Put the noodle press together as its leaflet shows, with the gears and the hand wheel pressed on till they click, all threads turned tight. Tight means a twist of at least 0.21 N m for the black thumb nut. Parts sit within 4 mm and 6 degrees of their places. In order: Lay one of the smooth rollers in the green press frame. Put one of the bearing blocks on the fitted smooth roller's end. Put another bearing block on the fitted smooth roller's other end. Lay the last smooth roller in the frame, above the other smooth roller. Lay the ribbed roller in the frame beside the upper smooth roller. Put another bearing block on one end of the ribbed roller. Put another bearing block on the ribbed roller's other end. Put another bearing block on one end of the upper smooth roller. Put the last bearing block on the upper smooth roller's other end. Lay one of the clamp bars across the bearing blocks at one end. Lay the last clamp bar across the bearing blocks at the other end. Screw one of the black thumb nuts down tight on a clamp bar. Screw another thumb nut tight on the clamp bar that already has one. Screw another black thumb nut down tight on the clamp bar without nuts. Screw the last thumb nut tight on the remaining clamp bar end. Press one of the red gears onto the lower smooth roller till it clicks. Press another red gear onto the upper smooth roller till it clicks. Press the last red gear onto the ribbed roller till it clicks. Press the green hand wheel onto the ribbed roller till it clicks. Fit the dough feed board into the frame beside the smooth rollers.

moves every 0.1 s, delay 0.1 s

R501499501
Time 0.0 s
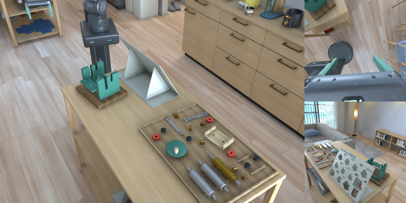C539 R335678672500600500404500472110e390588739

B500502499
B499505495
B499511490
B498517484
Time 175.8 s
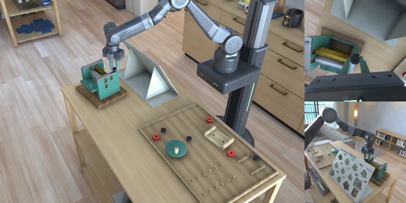C539 R450724598500600499592500460025e532622606

R501500501500532500510
R501500501500517500500
hold
hold
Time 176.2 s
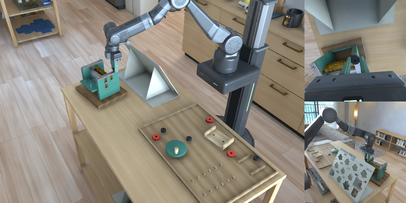C539 R450724599500600500552500415025e532622606

hold
hold
R501499500500496500500
R501499500500476500500
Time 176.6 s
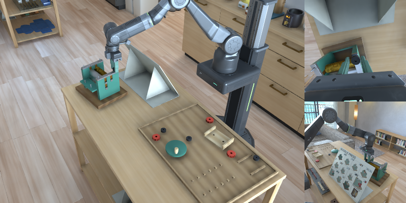C539 R449724599500600500552500414035e532622606

R501499500500454500500
R502499500500444500500
R502499500500442501500
R501498500500442501500
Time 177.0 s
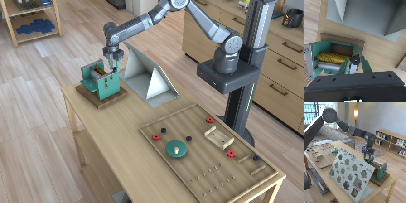C539 R450724599500600500590500456035e532622606

R501498500500442500500
R501499500500442500500
R501500500500442500500
R502499500501442500500
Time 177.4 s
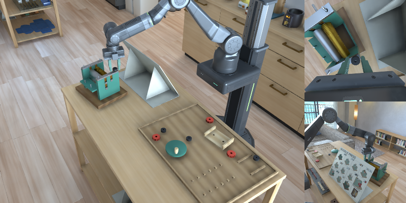C539 R450724599500600499591500541035e532622606

R502499500501442500500
R501499499500442500500
R501499500500443500500
R501499500500443500500
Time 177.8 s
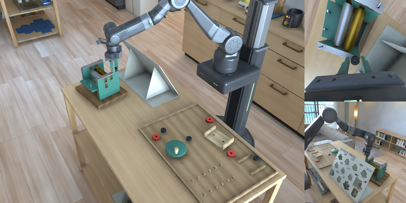C539 R450724599500600500527500596035e532622606

R501499500500442500500
R501499500500442500500
R501499500500442500500
R501499500500442500500
